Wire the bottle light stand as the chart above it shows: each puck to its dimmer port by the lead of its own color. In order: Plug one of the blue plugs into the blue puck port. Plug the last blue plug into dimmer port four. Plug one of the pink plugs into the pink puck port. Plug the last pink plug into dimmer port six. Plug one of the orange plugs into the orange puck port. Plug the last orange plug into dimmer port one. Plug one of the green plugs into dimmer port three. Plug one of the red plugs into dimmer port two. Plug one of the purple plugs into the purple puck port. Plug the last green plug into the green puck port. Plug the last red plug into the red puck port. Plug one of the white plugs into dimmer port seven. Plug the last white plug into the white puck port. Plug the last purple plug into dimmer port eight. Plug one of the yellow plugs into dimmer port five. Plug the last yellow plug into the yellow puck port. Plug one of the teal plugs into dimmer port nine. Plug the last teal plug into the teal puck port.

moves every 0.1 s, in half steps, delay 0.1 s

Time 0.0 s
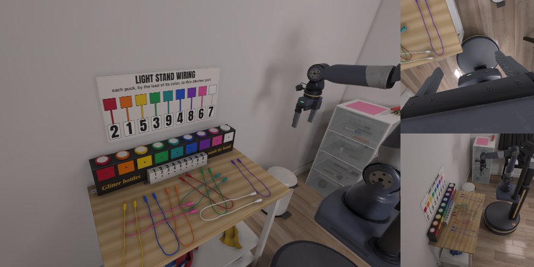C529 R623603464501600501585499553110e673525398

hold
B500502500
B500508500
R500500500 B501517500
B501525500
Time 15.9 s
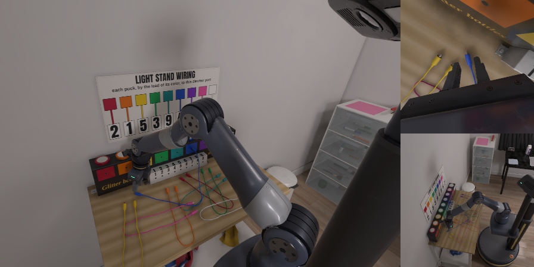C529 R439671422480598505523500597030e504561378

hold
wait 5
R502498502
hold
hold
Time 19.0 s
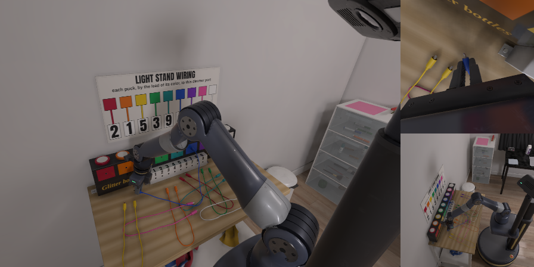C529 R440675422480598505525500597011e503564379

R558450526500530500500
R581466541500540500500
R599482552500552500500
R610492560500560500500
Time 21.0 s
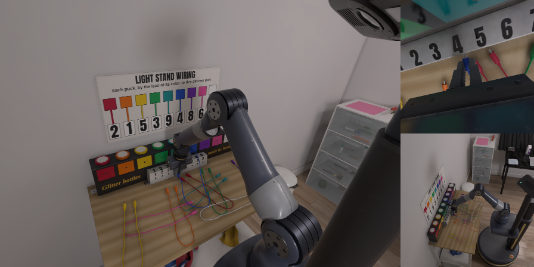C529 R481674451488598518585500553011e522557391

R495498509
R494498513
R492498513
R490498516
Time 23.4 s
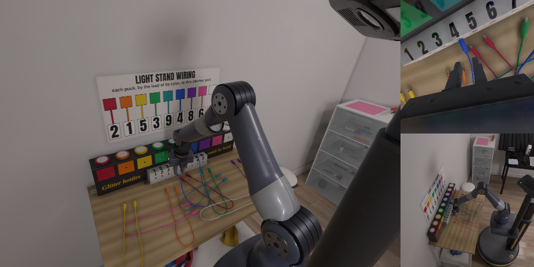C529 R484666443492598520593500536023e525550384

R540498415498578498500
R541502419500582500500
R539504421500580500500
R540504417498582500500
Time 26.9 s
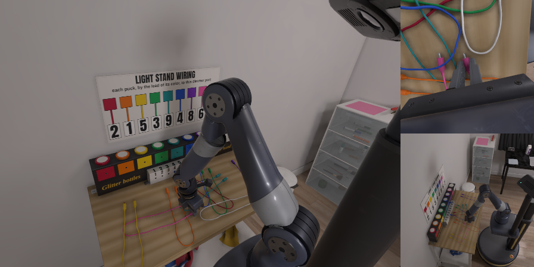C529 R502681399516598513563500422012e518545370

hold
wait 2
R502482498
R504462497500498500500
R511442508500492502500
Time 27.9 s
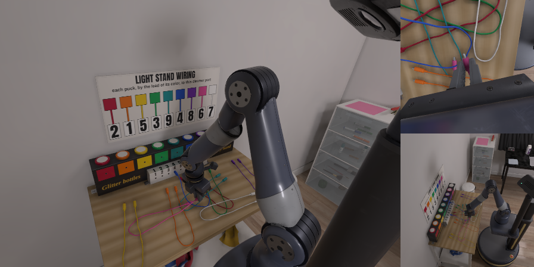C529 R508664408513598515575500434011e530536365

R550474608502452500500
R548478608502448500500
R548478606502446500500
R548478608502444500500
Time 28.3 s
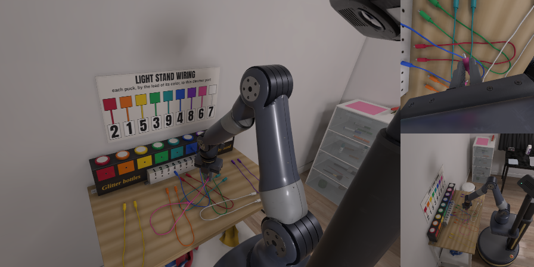C529 R519659432507598519594500465011e540536371

R548478604502444500500
R548478606500442500500
R548478608500442500500
R548478606502446500500
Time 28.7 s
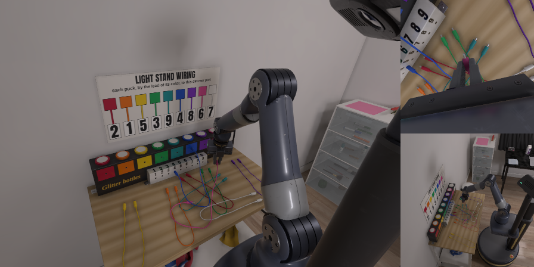C529 R530654455498598520600501508011e547539381

R546478604502450500500
R542482607502454500500
R534490608502460500500
R513502601502470500500
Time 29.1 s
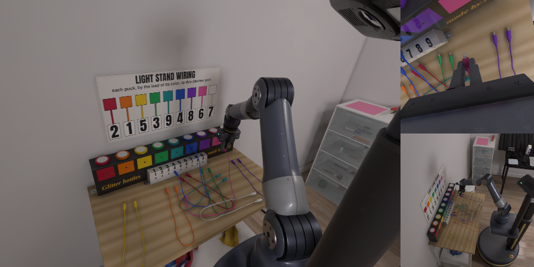C529 R540650479491598518590501543011e554548394

R492514584502482500500
R483518559502490500500
R481516537
R488508516502500500500
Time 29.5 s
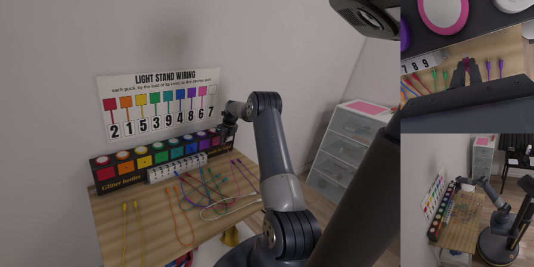C529 R539653495489598517584501554011e554562407

hold
hold
hold
hold
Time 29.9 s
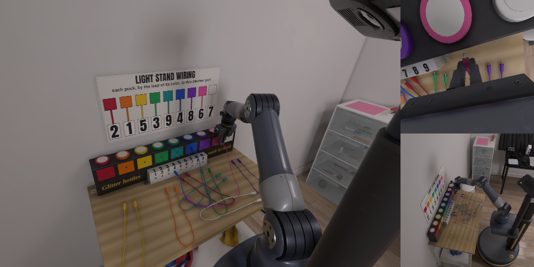C529 R538654497489598517584500554011e553564408

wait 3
R498498500
R495500505
R495500507
R495500509
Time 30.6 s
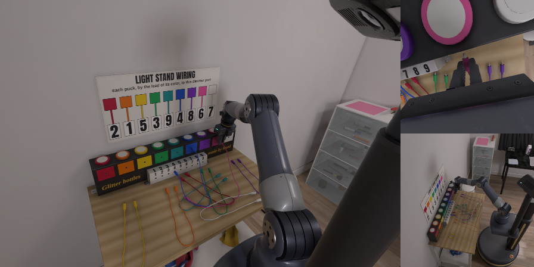C529 R537654497489598517584500554011e553565409

R493498509
R493498509
R494498511
R492498511
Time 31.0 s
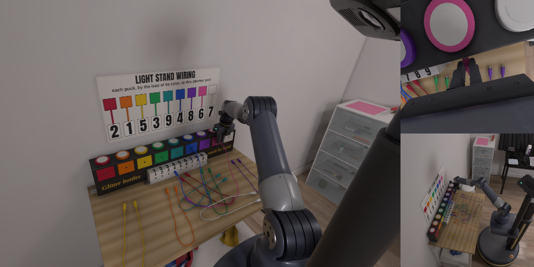C529 R536654499489598517584500553011e552567410

R490498516
R488498516
R490498514
hold
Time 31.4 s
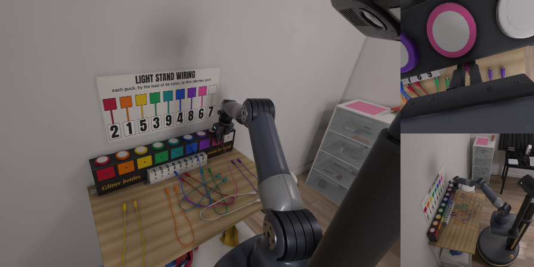C529 R535654501490598516584500554011e551570412

R498498502
R502498498
R501498496
R501498496
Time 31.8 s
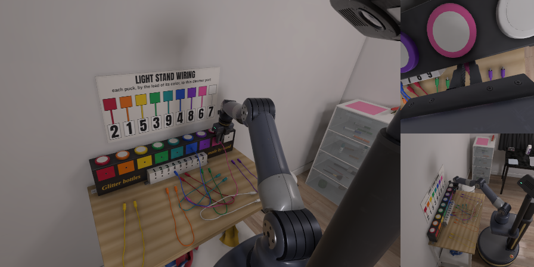C529 R535654501489598517584500554011e552569411

hold
hold
R501498496500498500512
hold
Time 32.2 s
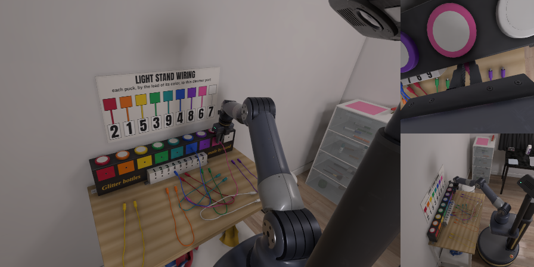C529 R535655500489598518584500554013e552568411

R502498498500500500500
hold
R502490498
R503472493
R499462478500500500507
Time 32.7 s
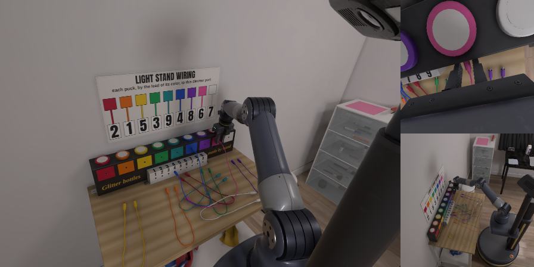C529 R535654500489598517584500554023e552568411

R487464453500498500500
R473472429500496500500
R462490407498492498500
R454506396498490498500
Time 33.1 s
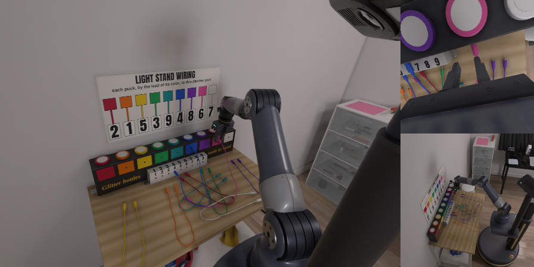C529 R532647491489598517583500555030e551557403

R449514390498490498500
R452514392498488498500
R451516390496486499500
R452516392496486499500
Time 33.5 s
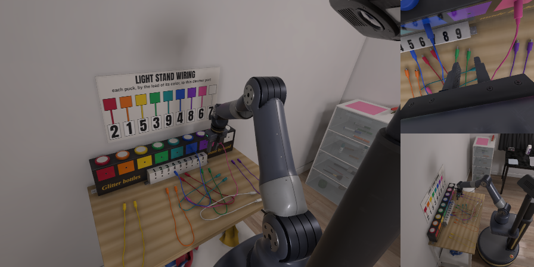C529 R521649468489598515578499562030e547546390

R449516390498486498500
R450514392498488498500
R452516392496488499500
R452520394496488499500
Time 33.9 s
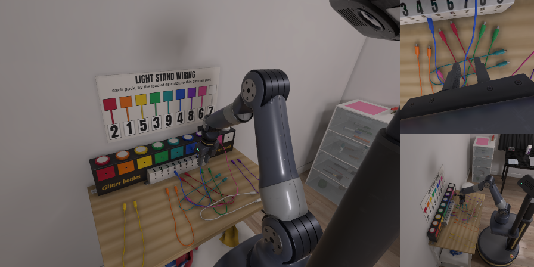C529 R510653444489599512572499569030e542539378

R452526394498488498500
R460536411498490498500
R470552432498492500500
R484558460
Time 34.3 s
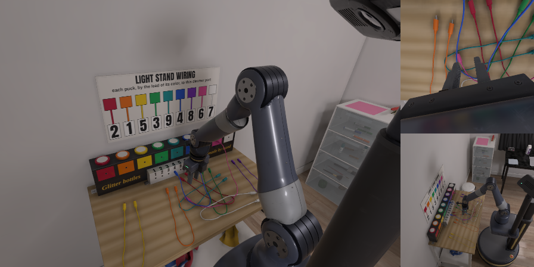C529 R499659422490599510565499576030e536537371

R495548482498498500500
R499530496
R500512500
hold
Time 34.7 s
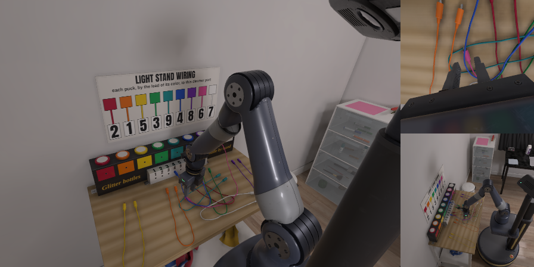C529 R497670417489599509564500577030e531540374

hold
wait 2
R502500502
hold
hold
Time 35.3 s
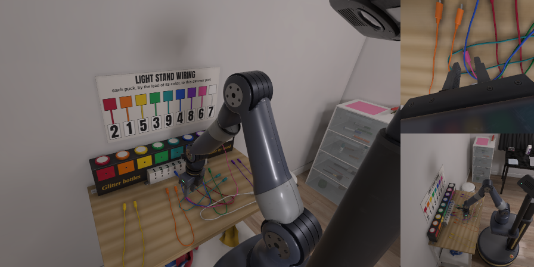C529 R497670417489599509564500577030e531541375

hold
R500508500502498500500
R498520500
R496532501500496500500
R496536503
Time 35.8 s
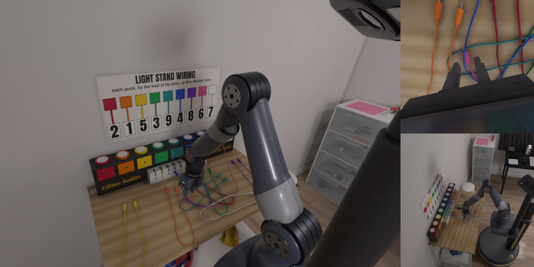C529 R496672417489599509563499578030e529542376

R498532502
R500524500
R502512500
hold
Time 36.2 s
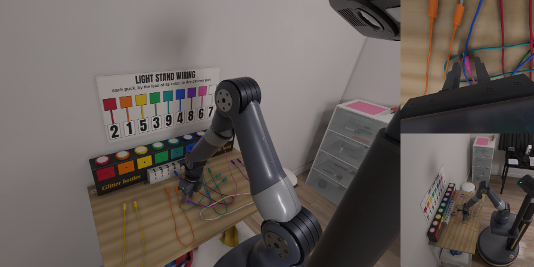C529 R496680417489599509562500578030e526546380

hold
R502498500500500500470
hold
hold
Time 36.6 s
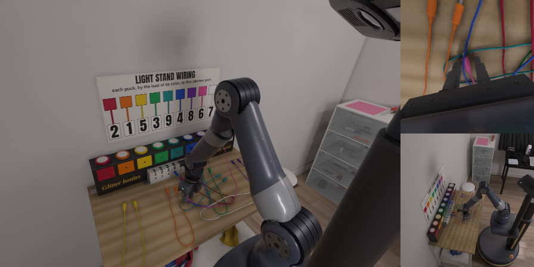C529 R496680417489599509562500579026e526547381

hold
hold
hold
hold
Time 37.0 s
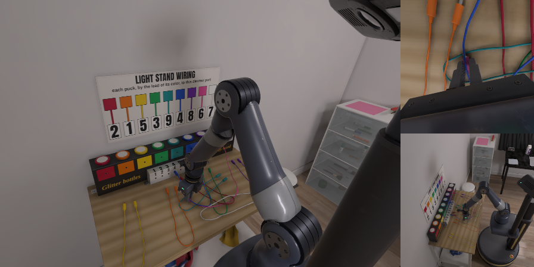C529 R496680417489599509562500578012e526547381

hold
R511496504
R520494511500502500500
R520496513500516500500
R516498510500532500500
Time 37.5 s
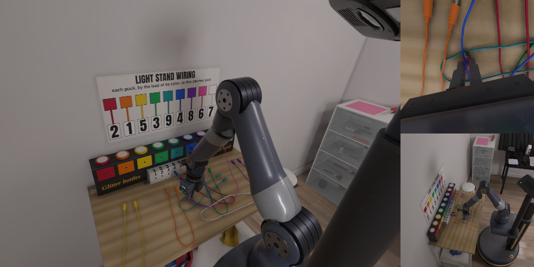C529 R498679419489599509562500578012e527546381

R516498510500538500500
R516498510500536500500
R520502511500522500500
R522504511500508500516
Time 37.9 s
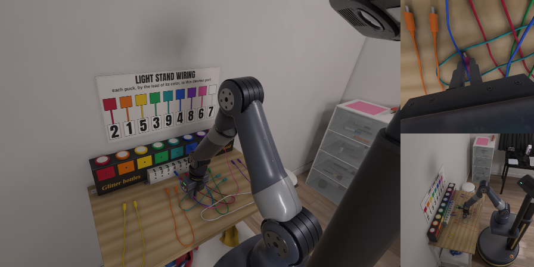C529 R501679421492599511580500560012e528546382

R515502506
hold
hold
R500496500
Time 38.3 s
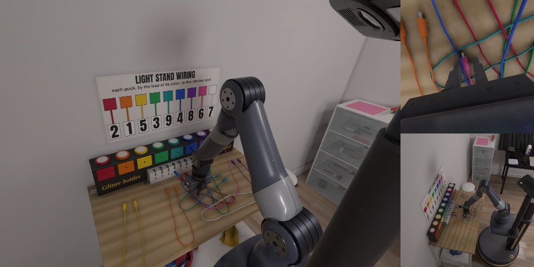C529 R504680422492599511582500557028e530546383

R500480500
R502460500
R502452498
R502456498
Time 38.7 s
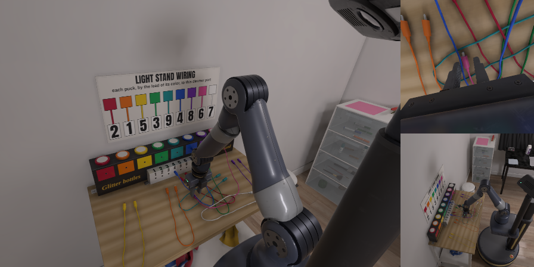C529 R504675423492599511582500557028e532544380

R500472500
hold
R502498500
hold
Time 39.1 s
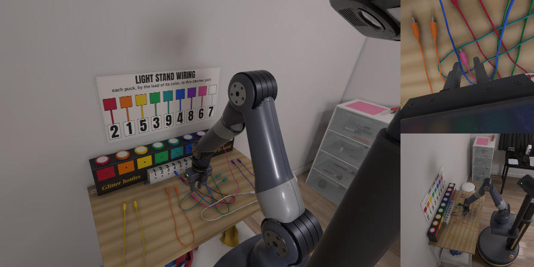C529 R504669423492599511582500557028e534541376

R500500498500500500504
R493500495500496500500
R489498492502492502500
R484496488500490502500
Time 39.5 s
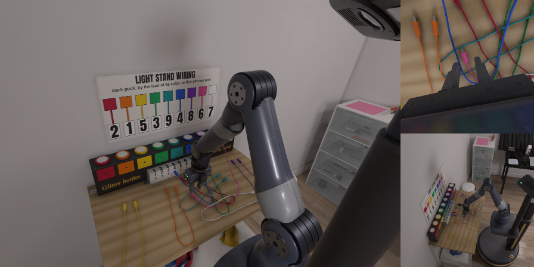C529 R503669422492599511581500559032e534541376

R484498488500488500500
R484498488500488500500
R486498488500490500500
R493498493
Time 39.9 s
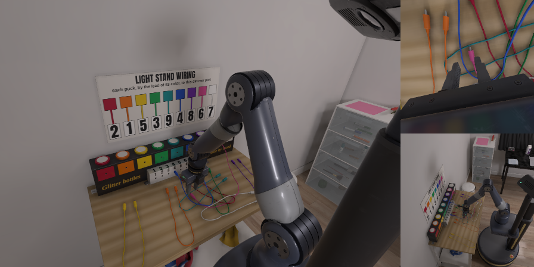C529 R499669419491599511576500565032e532540375

hold
hold
R507502507500502502488
R514506514503504504500
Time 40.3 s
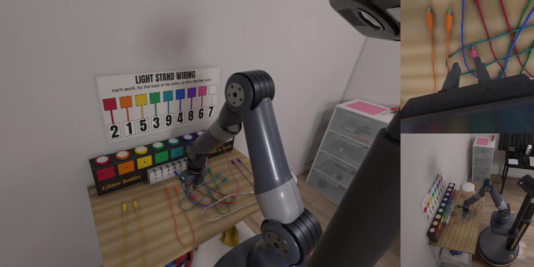C529 R498669419491599511575500566030e532540374

R514516514505508505500
R512528512507510505500
R507536509507506503500
R505538503505504503500
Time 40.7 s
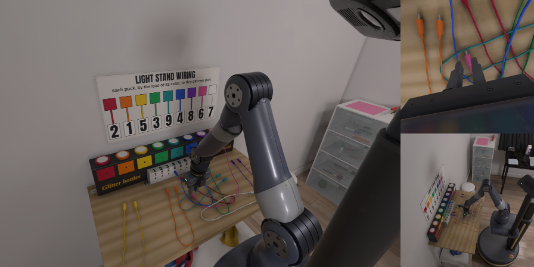C529 R501674422488598515579500562020e532542378

R502532500
R502524500
R502512500
hold
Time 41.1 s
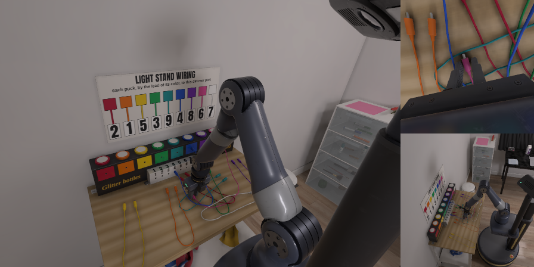C529 R501680422487598516579500561020e529546382

hold
R500498500500500500480
hold
hold
hold
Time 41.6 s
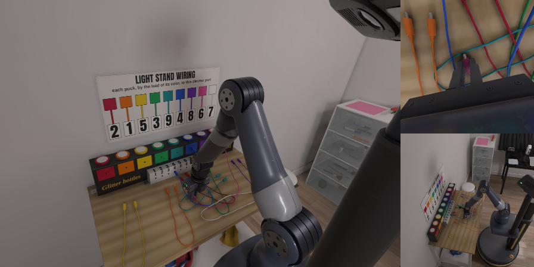C529 R501680422487598516579500561012e529546382

hold
hold
R504482497
R504464497
R505448503
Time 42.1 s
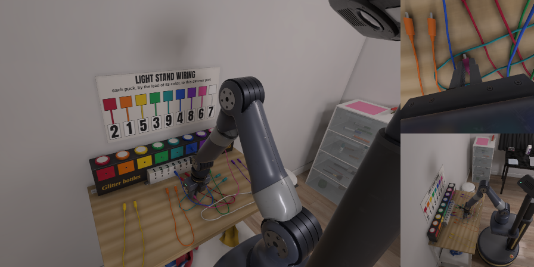C529 R501679422487598517579500561012e530545381

R502440516
R498444541
R492452566500502500500
R487464591500506500500
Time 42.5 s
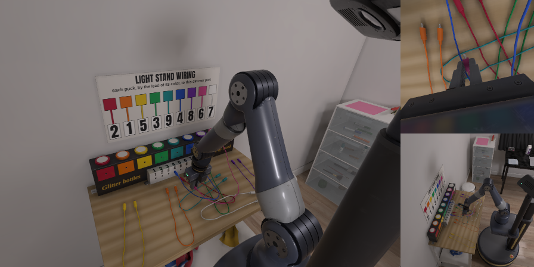C529 R501667427487598517579500561012e535540376

R487478603500510500500
R487494601500510500500
R487512589500508500500
R487532565500506500500
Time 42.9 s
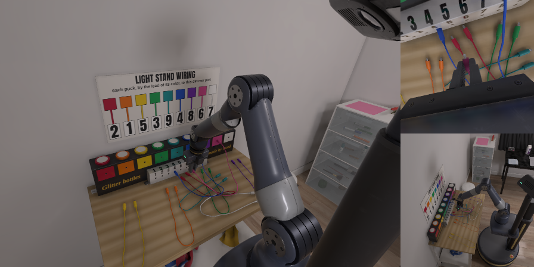C529 R499662448489598516583500556012e534545384

R488548544
R491550524502502500500
R498540510
R498520502
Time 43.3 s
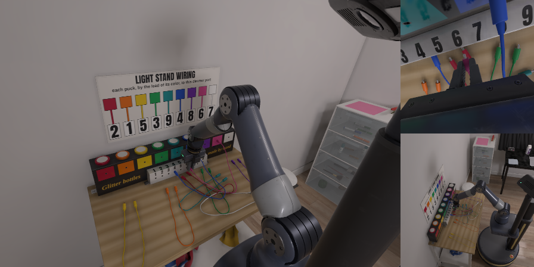C529 R496672458490598516585500553012e531555394

hold
R502498498
hold
hold
